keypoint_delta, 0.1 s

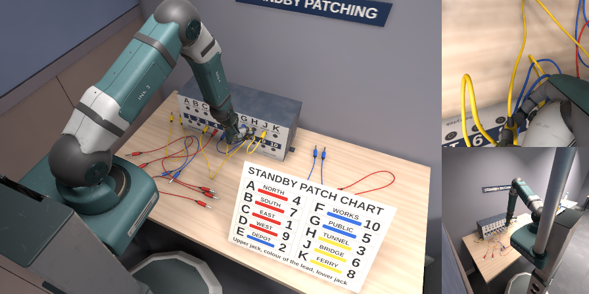R 70 832 763, 79 54 30, -60 78 17, 1, tips 23 31 109, 19 54 109, 6 42 56. Base. Camera 963, -3 76 65, 100 5 0

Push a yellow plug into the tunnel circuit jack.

R493500505494503508500496506t498527482i505480483m500503507 B500500497
